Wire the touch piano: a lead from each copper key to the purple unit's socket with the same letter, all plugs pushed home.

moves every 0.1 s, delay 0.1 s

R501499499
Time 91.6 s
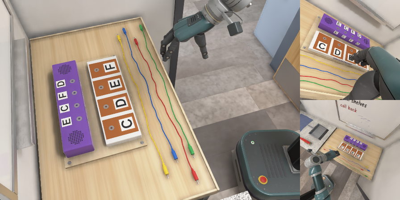C555 R524641391501600500400501496096t515488623i521606624m504606625r487607622l472604602e584605466

R501497499
R501490499e500491499
R502481499e500484499
R502477498e500481499
R502480498e499483499
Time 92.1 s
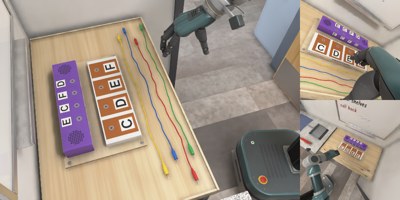C555 R524635391501600500400501496096t515488623i521606624m504606625r487607622l472604602e584599466

R501487499e499485500
hold
hold
hold
hold
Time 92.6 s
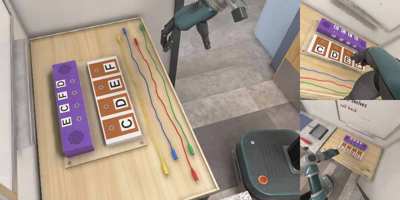C555 R524632391501600500400501496096t515488623i521606624m504606625r487607622l472604602e584595466

hold
B501500501
B505498503
B512496508
B520493513
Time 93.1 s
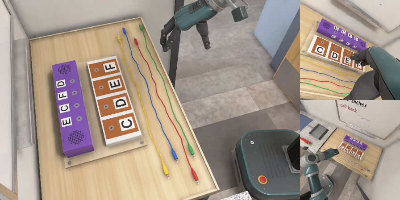C555 R522631390500600500400500495096t515488623i521606624m504606625r487607622l472604602e581595466

B527490517
B534488521
R501499499 B539487525
B543486528
B546485530
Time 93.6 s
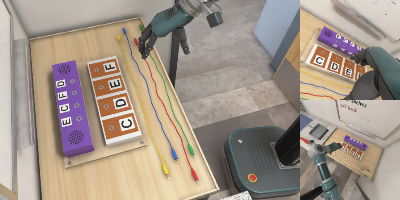C555 R506632383501600500401501488096t515488623i521606624m504606625r487607622l472604602e564595464

B549484531
B550483532
B551483532
B550483532
B549484531
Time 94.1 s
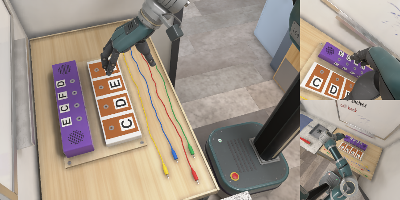C555 R480631369501600500403501475096t515488623i521606624m504606625r487607622l472604602e524595455

B546485530
B542486527
B536488524
B531489520
B525491516
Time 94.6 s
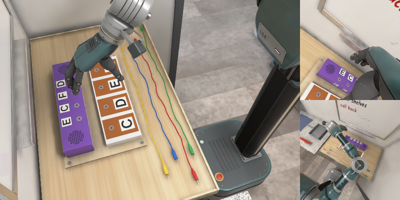C555 R463631355501600500406501466096t515488623i521606624m504606625r487607622l472604602e498595445

B518493512
B511496507
hold
hold
B500500500
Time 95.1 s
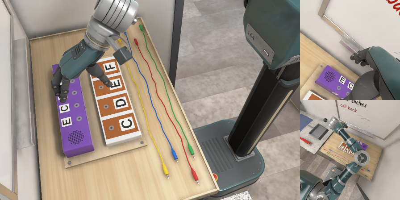C555 R459631352501600500407501464096t515488623i521606624m504606625r487607622l472604602e491595443

Rm500498500
Ri498500500m500481499r500489501l500498501
Ri496500500m500456485r500458494l502476507
Ri495500500m502446462r502437467l506446496
Rm502460457r503451448l507440468
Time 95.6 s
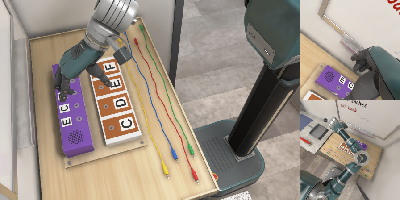C555 R458632352501600500407501464085t515488623i518605624m504571616r487575619l473588608e491595443

Ri498500500m502484470l505463455
Rl501490466
Rm500499494l500500486
Ri500499500m500500496r500501495l500501494
R502497499t500506501i500494501
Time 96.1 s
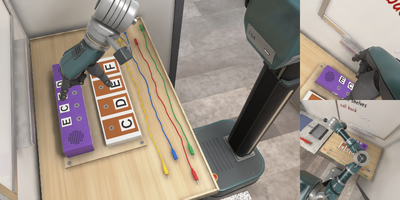C555 R458631352501600500407501464072t515488623i515605624m506543576r490540570l478538562e491595443

R502492500t500511501i500489501
R502491500t500512501i500486498r500500499
Rt500511499i500486492
Rt500511493i500486484
Rt500513485i500489486
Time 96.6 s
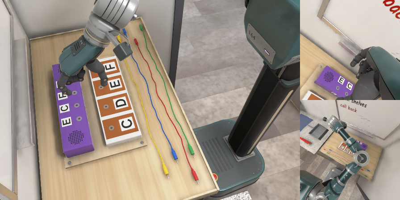C555 R459629352501600500407501464042t515506623i515582616m506544575r490540566l479539560e491594443

Rt500510484i501490491
Rt501508489i502490497
R502499499t501511495i501490499
R503499498t501510498i500495500
Rt501507500i500501500
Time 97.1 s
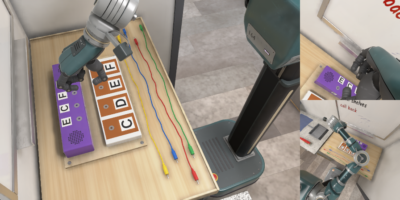C555 R459629352501600500407501464017t517523606i517567607m506544575r490540566l479539560e491594442

Rt500503499i501494498m500500498r500500499l500501499
Rt499496500i500497500m500500499r499500500l501500500
Rt500501500r499500500
Rt501503500m500500501r500500501
Rt501504500
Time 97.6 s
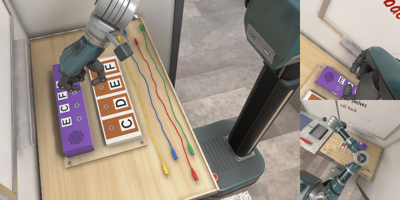C555 R459629352501600500407501464014t517525606i518565607m506544573r490540566l479539560e491594442

R502500499t501505498i501494498m500500499r500500499l500500499
R504501498499500498500t501512495i502487494m500500497r500500497l500500498
R508504495496501496500t500500501i500501501m500500501r500500499l500501500
R511508491493502492500r500500501l500500501
R515510488490502489500e498509501
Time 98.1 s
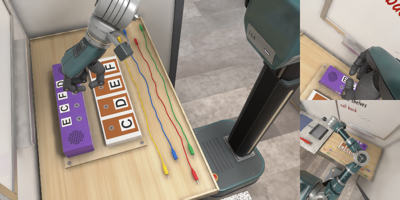C555 R461630350505600496407503465004t518533605i518560606m506543573r490540565l479539559e491595442

R520511484487503485500e498510503
R525511482485505481500e498512504
R529511480483506477500e497517503
R532508478481508473500e497520504
R535504476479511469500e498520507
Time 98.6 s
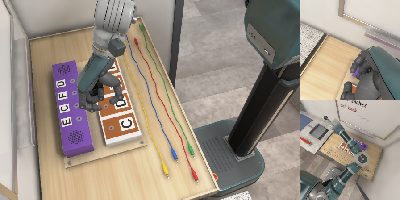C555 R474635340536588469409527469010t517529607i518565608m506543574r490540566l478539560e490601444

R536499475479513464500e499522507
R536494476479515460500e498524505
R532488477480517457500e499525506
R528484478482518453500e500524505
R523483480485519450500e501527504
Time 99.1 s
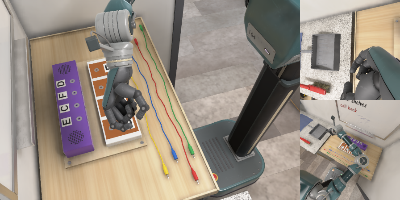C555 R494629325565521427444578472010t517529607i518565608m506544574r490540566l478539560e489614447

R518480481487519448500e501523501
R512482483489519446500e502523502
R506485486491518443500e503524502
R502490488494517441500e503522500
R498496490496516440500
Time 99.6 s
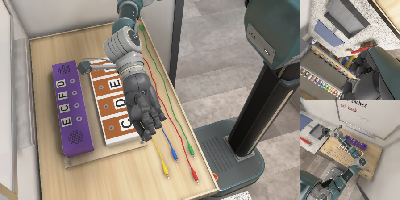C555 R497618316521457412525589463010t517529607i518565608m506543574r490540566l478539560e490625448

R495501491497515440500
R493508492498514438500
R493515494499513437500
R493520496499512437500
R494526499499512438500
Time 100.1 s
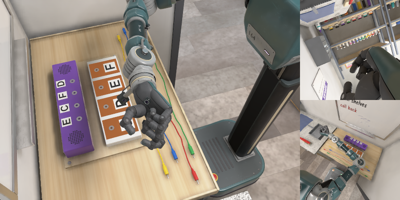C555 R489624313451474417582518446010t517529607i518565608m506544574r490540566l478539560e492635447

R496532500499513438500e507522498
R498536502498513439500e506518498
R502539504497513441500e506516498
R504541505498514442500e507518499
R508542507498515444500e507517498
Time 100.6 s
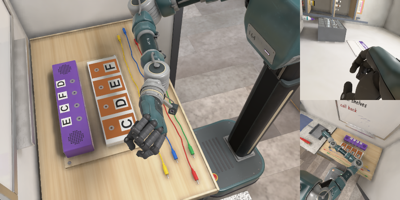C555 R488647316439540432539440430010t517529607i518565608m506543574r490540566l478539560e495645447

R510543509498516447500e507515499
R513542510499517451500e506513499
R514541511500518455500e506513498
R516539513500518458500e506512499
R517537514500518462500e506511500
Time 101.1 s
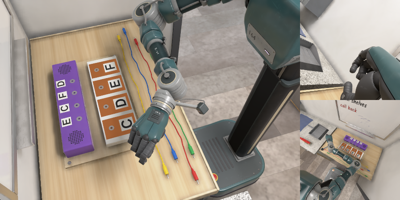C555 R496671322475580445457440433010t517529607i518565608m506543574r490540566l478539560e499653446

R518533514501518466500e505509499
R518531514502518470500e505509498
R518527514502517473500e505508499
R517524513503515477500e504507499
R514520512503513481500e503505499
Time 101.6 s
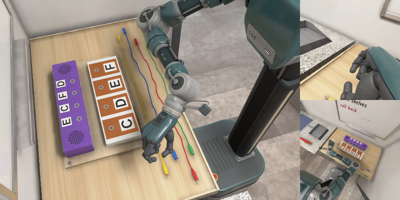C555 R506687331504587450415477453010t517529607i518565608m506544574r490540566l478539560e502658446

R513518511503512484500e503505500
R511514510502510487500e503504500
R509510507502508491500e502503500
R507507505502506494500e501502499
R505504503501503496500
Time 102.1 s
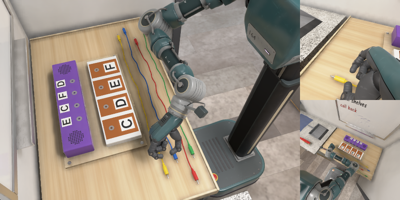C555 R511694336514586452405497468010t517529607i518565608m506544574r490540566l478539560e503660446

R503502501501501498500
hold
hold
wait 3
R500500500
hold
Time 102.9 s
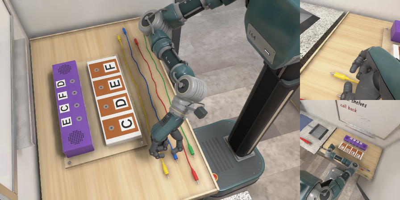C555 R512695336515587452405500469010t517529607i518565608m506544574r490540566l478539560e504660446

hold
hold
R500505494
R498511488
R497515484501500500500
R498516485
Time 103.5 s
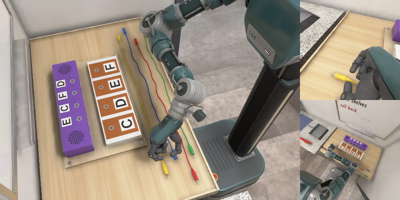C555 R511698333515587453405500469010t517529607i518565608m506544574r490540566l478539560e505662442

R500516489
R502514493t500503500i500497500e503503494
R502510496t500505500i500495500
R501505498i500495500
R501503500t500503500i501495500
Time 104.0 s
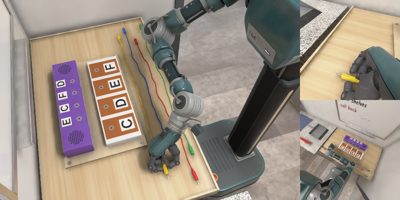C555 R510705329515587453405500469005t517532607i518561608m506543574r490540566l478539560e506663440

R501501500i501494500
Rt500502500i501494500
Rt500502500i500500499
Rt500501498i500498498m500500499l500500499
R501499499t501504497i501495497m500500497r500500497l501500498
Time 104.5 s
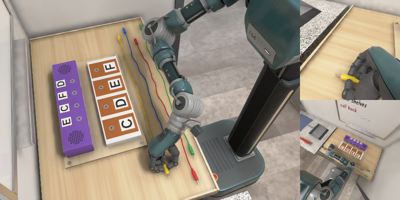C555 R510706329515587453405500470001t517534607i519556609m506543574r490540566l478539560e506664440

R501491500t501506496i502492496l501500497
R501481501501500501500m500500497r500500497
R499475503504498504500t500505498i500494497m500500497r500500497l501501497
R497474505507496507500t500503499i499496498m500500497r500500497
R496476507509495509500m500500497r500500497l500500498e485477495
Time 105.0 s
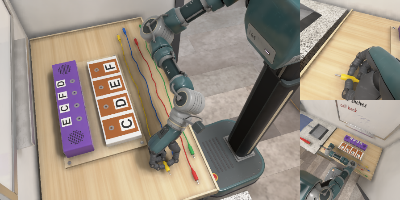C555 R509698330513589457405498468001t518534606i519556608m506544570r490540562l479539556e503659439

R497480508509494509500m500500497r500501497l500500498e486477496
R497485506507495507500m500500497l500501498
R498489504505497505500
R500494502
hold
